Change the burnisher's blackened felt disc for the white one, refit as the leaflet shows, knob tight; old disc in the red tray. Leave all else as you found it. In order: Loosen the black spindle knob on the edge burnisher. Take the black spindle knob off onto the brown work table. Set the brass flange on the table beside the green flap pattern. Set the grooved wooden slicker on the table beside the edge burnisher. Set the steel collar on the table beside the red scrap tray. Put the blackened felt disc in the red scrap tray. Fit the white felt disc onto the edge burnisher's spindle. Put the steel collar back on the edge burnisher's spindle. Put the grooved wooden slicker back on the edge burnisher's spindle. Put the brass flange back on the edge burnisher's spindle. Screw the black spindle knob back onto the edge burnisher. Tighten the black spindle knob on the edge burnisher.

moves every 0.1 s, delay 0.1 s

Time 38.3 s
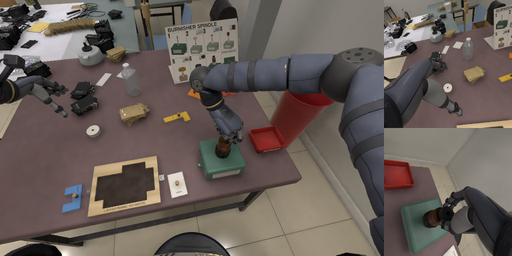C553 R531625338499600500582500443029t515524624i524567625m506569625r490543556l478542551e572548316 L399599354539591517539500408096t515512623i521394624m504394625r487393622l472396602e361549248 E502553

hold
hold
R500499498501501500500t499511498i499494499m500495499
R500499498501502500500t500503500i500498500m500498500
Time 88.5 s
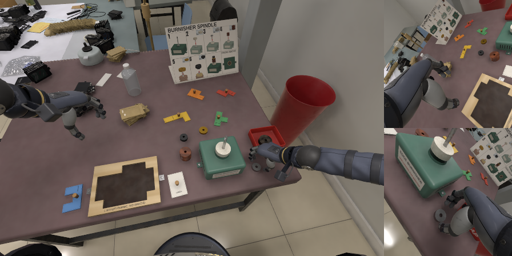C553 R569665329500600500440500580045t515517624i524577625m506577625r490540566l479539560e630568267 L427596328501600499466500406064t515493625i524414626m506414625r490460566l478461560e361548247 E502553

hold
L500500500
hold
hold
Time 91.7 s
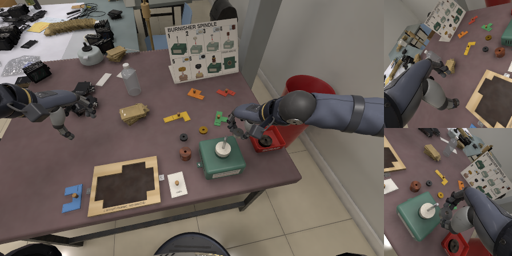C553 R535618336500600500440501580027t515527624i523569625m506570625r490542556l478542551e622552285 L424595328500600500466500406064t515493625i524414626m506414625r490460566l478461560e361549245 E502553

R485512502
R495511500
hold
hold
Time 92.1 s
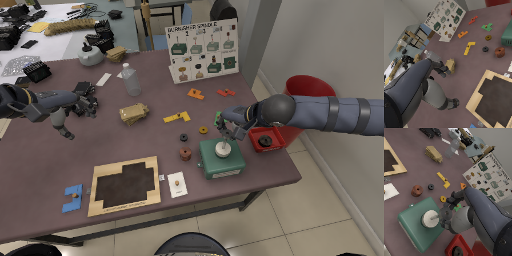C553 R531622337500600500440500580027t515527624i523569625m506570625r490542556l478542551e619555288 L424595328500600500466500406064t515493625i524414626m506414625r490460566l478461560e361549245 E502553

hold
L499500500
R499500499
R498501498
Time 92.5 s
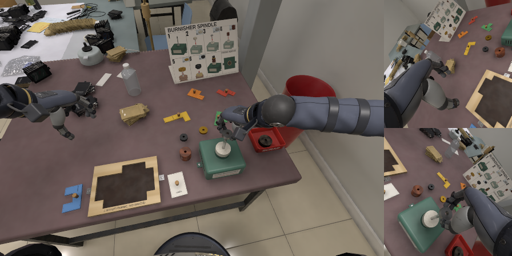C553 R531622337500600500440500580027t515527624i523569625m506570625r490542556l478542551e619555288 L423595328500600500466500406064t515493625i524414626m506414625r490460566l478461560e361549245 E502553

R499503498
R500505499
R500505500
R500504500
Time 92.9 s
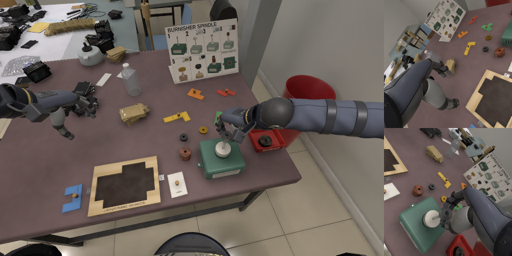C553 R531624337500600500440500580027t515527624i523569625m506570625r490542556l478542551e619556289 L423595328500600500466500406064t515493625i524414626m506414625r490460566l478461560e361549245 E502553

R500504500
hold
hold
R500501499
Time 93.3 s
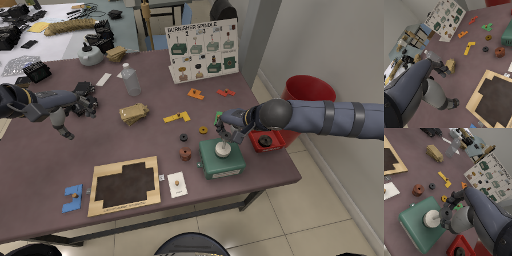C553 R531625337500600500440500580027t515527624i523569625m506570625r490542556l478542551e618556289 L423595328500600500466500406064t515493625i524414626m506414625r490460566l478461560e361549245 E502553

R500508499
R500517500
R500525500
R500529499
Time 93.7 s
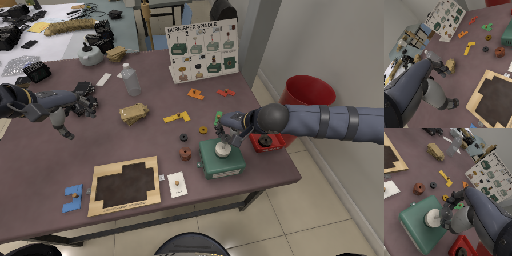C553 R531632337500600500440500580027t515527624i523569625m506570625r490542556l478542551e618560289 L423595328500600500466500406064t515493625i524414626m506414625r490460566l478461560e361549245 E502553

R500527499e495513502
R500522499
R500516499
R500511499
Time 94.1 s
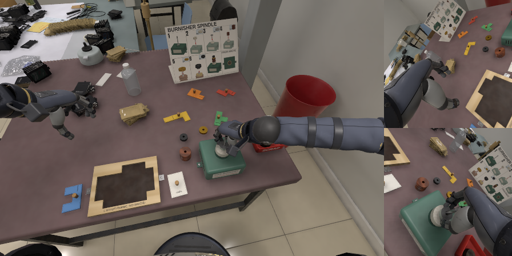C553 R531641336500600500440500580027t515527624i523569625m506570625r490542556l478542551e616565289 L423595328500600500466500406064t515493625i524414626m506414625r490460566l478461560e361549245 E502553

R500505500
hold
hold
Rt500511497i499494499m501494498
Rt500504499i500498499m500498499
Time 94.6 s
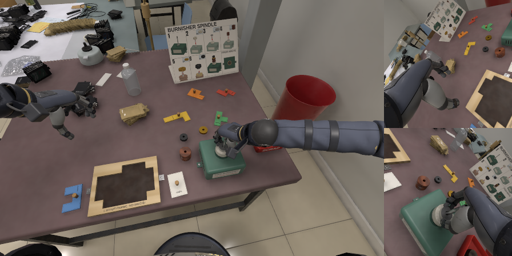C553 R531643337500600500440500580027t515527624i523569625m506570625r490542556l478542551e616566289 L423595328500600500466500406064t515493625i524414626m506414625r490460566l478461560e361549245 E502553

R500499499500499500500t500499500i500501500m500501500
R500497499t500498500i500502500m500502500
R500487500t500497500i500503500m500503500
R500473500t500496500i500504500m500504500
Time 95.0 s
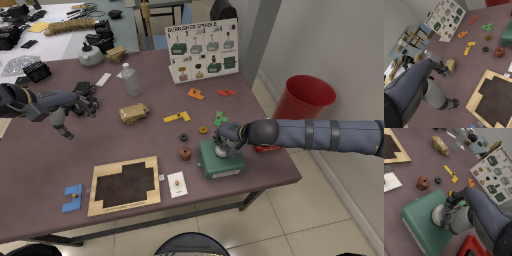C553 R531639337500600500439500580033t514524624i523572625m506573625r490542556l478542551e616565289 L423595328500600500466500406064t515493625i524414626m506414625r490460566l478461560e361549245 E502553

R500460500t500493500i500505500m500504500r500500503l500498503
R499453500r500499504l501497505e505473500
R497456500t501490500i500508500m500507500r500498507l500499503e502473502
R492466501500499500500r500500504l501499505
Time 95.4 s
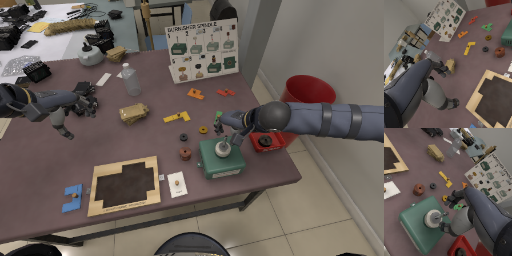C553 R530620337500600500439500579050t515515624i523580625m506580625r490541562l478540555e618554289 L423595328500600500466500406064t515493625i524414626m506414625r490460566l478461560e361549245 E502553

R479484504500497500500r500501503
R467500507500496500500r500500502l501499504
R457512509499496500500
R453519510500495500500r500499501e461512530
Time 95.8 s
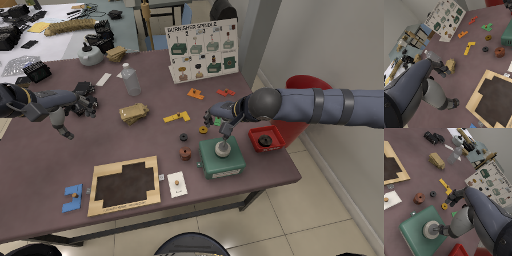C553 R517620339500600500435500576056t515511624i523582625m506582625r490541564l479539559e609555298 L423595328500600500466500406064t515493625i524414626m506414625r490460566l478461560e361549245 E502553

R455526509501494500500r500499501e460515526
R460533507500494500500
R467540505500495500500r500500501
R475545504501496501500
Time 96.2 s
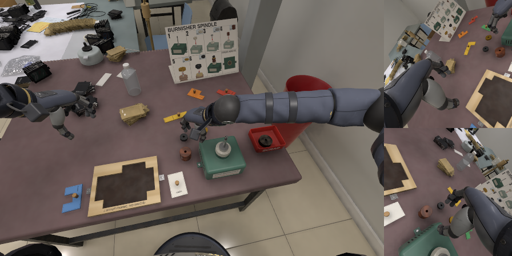C553 R498636343501600499429501570056t515511624i523582625m506582625r490540566l479539560e592563308 L423595328500600500466500406064t515493625i524414626m506414625r490460566l478461560e361549245 E502553

R484549503501497501500
R492549502501497500500e483527499
R497540500
R500528500501498501500
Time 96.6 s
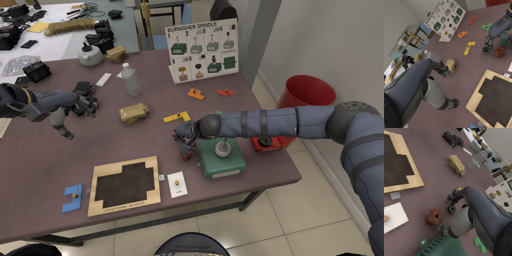C553 R494655344500600500426500567056t515511624i523582625m506582625r490540566l479539560e584575308 L423595328500600500466500406064t515493625i524414626m506414625r490460566l478461560e361549245 E502553

R501515499500499501500
R501505500
hold
hold
R501508500
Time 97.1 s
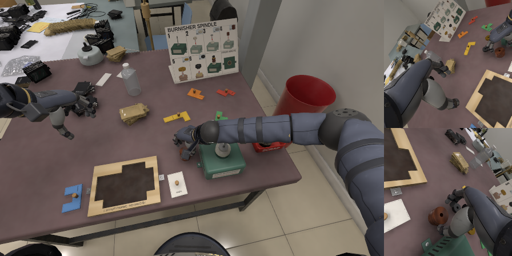C553 R494658344500600500426500567056t515511624i523582625m506582625r490540566l479539560e584577307 L423595328500600500466500406064t515493625i524414626m506414625r490460566l478461560e361549245 E502553

R501517500
R500518500
R500514500500499500500t500505500i500496500m500496500
R500508500t500513500i500488500m500488500
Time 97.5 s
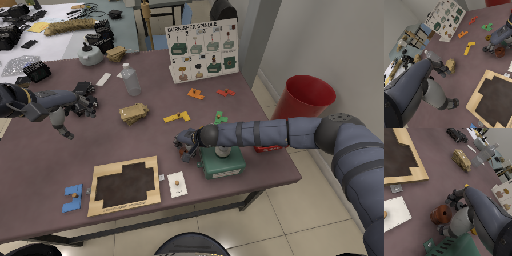C553 R494664344500600500425500566054t515512624i523581625m506581625r490540566l479539560e582581306 L423595328500600500466500406064t515493625i524414626m506414625r490460566l478461560e361549245 E502553

R500504500i500488500
R500501500500501500500t500502500i500499500m501500500
Rt500508499i499499500m500500499r500500498l500501498
Rt501515497i499495499m500496498r500500497l501500497
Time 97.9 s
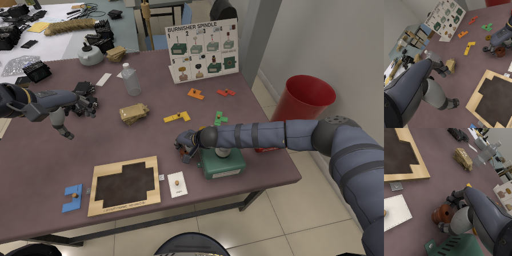C553 R494665344500600500426500567043t515518624i524576625m506576625r490540565l479539559e582582306 L423595328500600500466500406064t515493625i524414626m506414625r490460566l478461560e361549245 E502553

Rt501516497i499493499m500494498r500500497l501500497
R500498500t501517497i499490498m500491498r500500497l501500497
R500488500r500500497
R500476500r500500497l500500498e505484505
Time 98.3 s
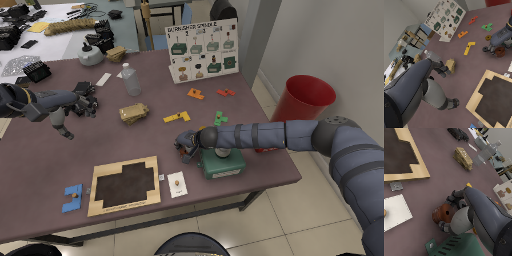C553 R494663344500600500426500567041t515519624i524576625m506575625r490540561l479539555e582581306 L423595328500600500466500406064t515493625i524414626m506414625r490460566l478461560e361549245 E502553

R500464500t502517497i499491499r500501497l500500498e508476507
R500455500e509472507
R500450500r500501497l500501498e509468507
R501450500
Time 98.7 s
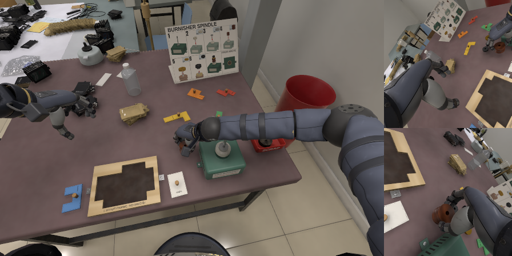C553 R494648344500600500426500567041t515519624i524576625m506575625r490541558l479539553e586569309 L423595328500600500466500406064t515493625i524414626m506414625r490460566l478461560e361549245 E502553

R504451499
R507451498r500501499l500501499
R516454497500500500500
R524458496e524471491
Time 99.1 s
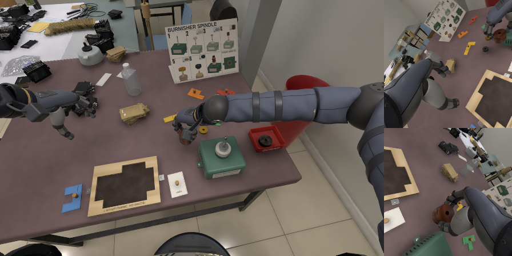C553 R497626343500600500426500567041t516519624i524576625m506575625r490542556l478541552e593557308 L423595328500600500466500406064t515493625i524414626m506414625r490460566l478461560e361549245 E502553

R533466494e531472485
R540474493
R545483492
R547490492
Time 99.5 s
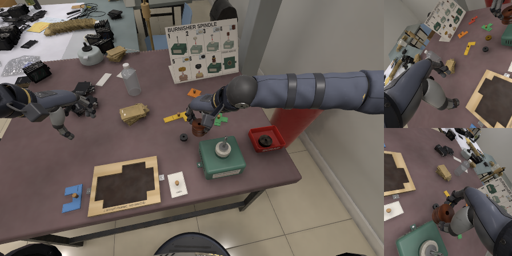C553 R515612340500600501426499567041t516519624i524576625m506575625r490542556l478541551e608548299 L423595328501600500466500406064t515493625i524414626m506414625r490460566l478461560e361549245 E502553

R543497493
R536502494
R523508496
R512513498
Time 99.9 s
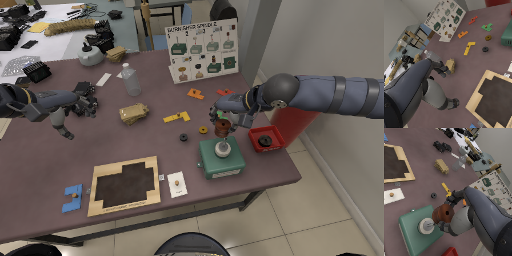C553 R530613338500600500426499567041t516519624i524576625m506575625r490542556l478541551e619548288 L423595328500600500466500406064t515493625i524414626m506414625r490460566l478461560e361549245 E502553

R504510500
hold
hold
hold
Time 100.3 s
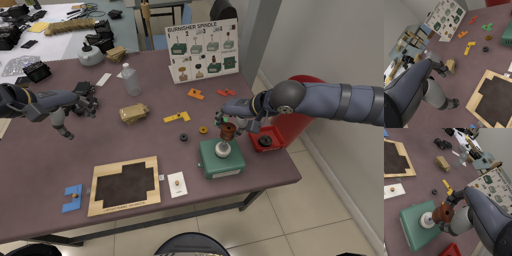C553 R531615337500600500426500567041t516519624i524576625m506575625r490542556l478541551e620549287 L423595328500600500466500406064t515493625i524414626m506414625r490460566l478461560e361549245 E502553

R500500499
R499501499
R499503499
R500504500
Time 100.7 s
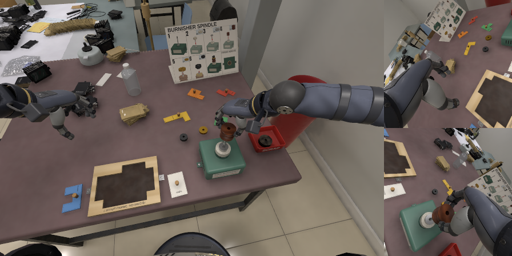C553 R531616337500600500426500567041t516519624i524576625m506575625r490542556l478541551e620550287 L423595328500600500466500406064t515493625i524414626m506414625r490460566l478461560e361549245 E502553

R500505500e498499502
R500505500
R500503500
hold
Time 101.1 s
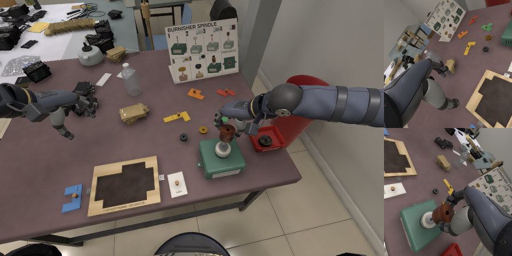C553 R531618337500600500426500567041t516519624i524576625m506575625r490542556l478541551e620550288 L423595328500600500466500406064t515493625i524414626m506414625r490460566l478461560e361549245 E502553

hold
R500501499
R500508499
R500515500
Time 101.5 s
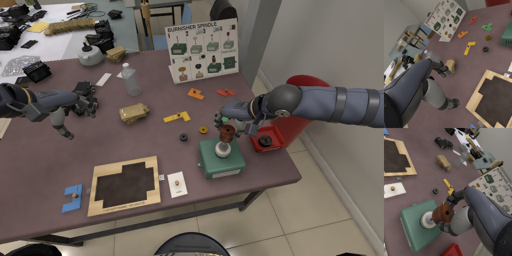C553 R531618337500600500426500567041t516519624i524576625m506575625r490542556l478541551e620551288 L423595328500600500466500406064t515493625i524414626m506414625r490460566l478461560e361549245 E502553

R500519500
R501521500
R500520500
R500519500
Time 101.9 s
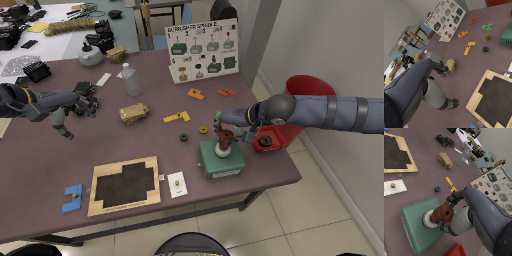C553 R531627337500600500426500567041t516519624i524576625m506575625r490542556l478541551e619555288 L423595328500600500466500406064t515493625i524414626m506414625r490460566l478461560e361549245 E502553

R500516500
R500512499
hold
hold
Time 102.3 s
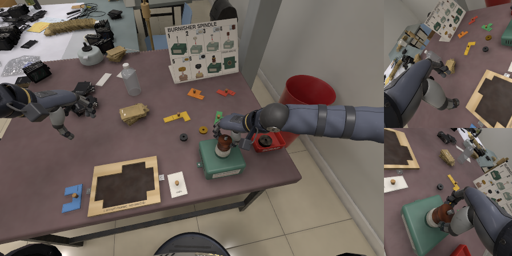C553 R531633337500600500426500567041t516519624i524576625m506575625r490542556l478541551e618558289 L423595328500600500466500406064t515493625i524414626m506414625r490460566l478461560e361549245 E502553

R500500500
hold
Rt500513498i499493499m500495499r500501500
Rt500504500i500498500m500498500
R500500500500499500500t500499500i500501500m500501500r500499500
Rt500498500i500502500m500502500r500499500
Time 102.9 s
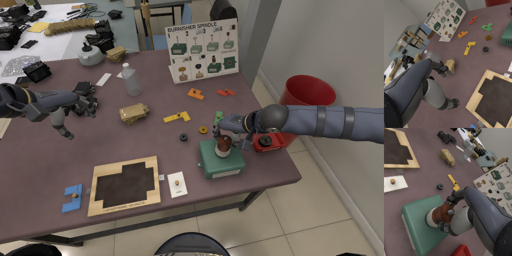C553 R531633337500600500425500566044t515518625i524577626m506576625r490542556l478541551e618558289 L423595328500600500466500406064t515493625i524414626m506414625r490460566l478461560e361549245 E502553

R501498500500499500500t500497500i500503500m500503500
R501488500t500496500i500504500m500504500
R500476500t500495500i500505500m500505500r500500503l500499501e503484499
R499467501t500496500i500503500m500503500r500499504l501498505
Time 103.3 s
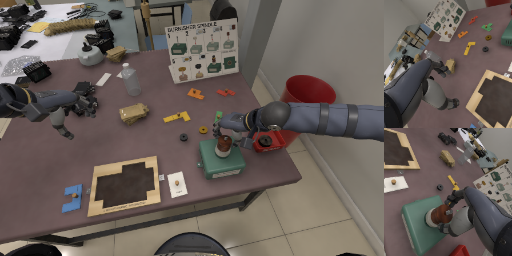C553 R531628337500600500425500566052t515514625i524581626m506581625r490542557l478541552e618555288 L423595328500600500466500406064t515493625i524414626m506414625r490460566l478461560e361549245 E502553

R498464503t500501500i500498500m500499500r500499507l500500504
R495474512500501500500t500502500l500500503
R491488523500503500500m500498500r499499504l500500502
R486499535500504500500r499500502
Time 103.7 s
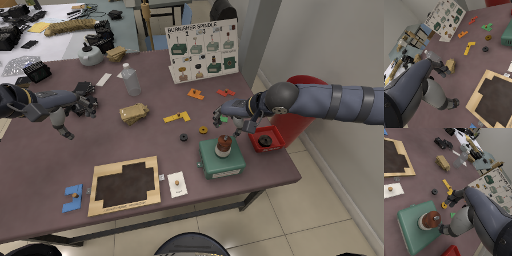C553 R529617343500600500426500567051t515514625i524579626m506580625r490540564l478540556e617550291 L423595328500600500466500406064t515493625i524414626m506414625r490460566l478461560e361549245 E502553

R483505544500504500500r500500502l500500502e471501527
R482510546500505500500e468503527
R483514545500506500500l500500502e468508524
R484521541501506500500l501500501e468513521
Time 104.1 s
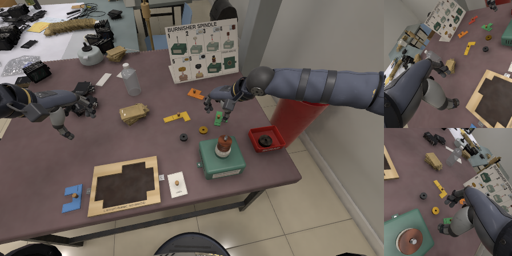C553 R522621362500600499431501573050t515514625i524579626m506580625r490540566l478540559e604551302 L423595328500600500466500406064t515493625i524414626m506414625r490460566l478461560e361549245 E502553

R486528538501506500500
R489537531501505500500l501499501
R491544524501504500500
R495548515501503500500
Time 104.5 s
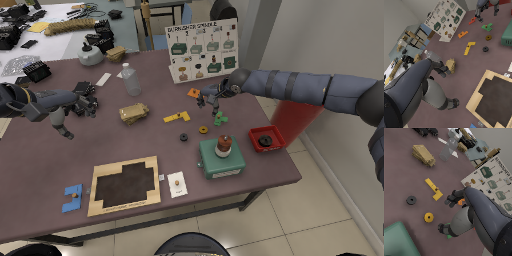C553 R516636376500600499437500577050t515514625i524579626m506580625r490540566l479539560e590561309 L423595328500600500466500406064t515493625i524414626m506414625r490460566l478461560e361549245 E502553

R498550508501503500500e480528502
R500551503e482527500
R500548500501502500500e483527498
R501538499
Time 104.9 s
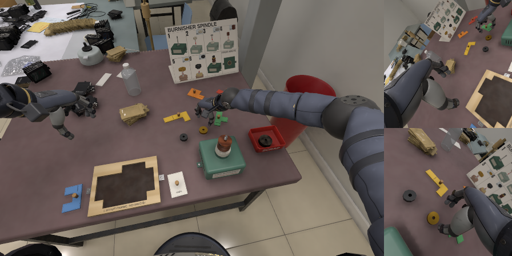C553 R515660378500600500440500580050t515514625i524579626m506580625r490540566l479539560e582573310 L423595328500600500466500406064t515493625i524414626m506414625r490460566l478461560e361549245 E502553

R501525500
R501513500500501500500
hold
hold
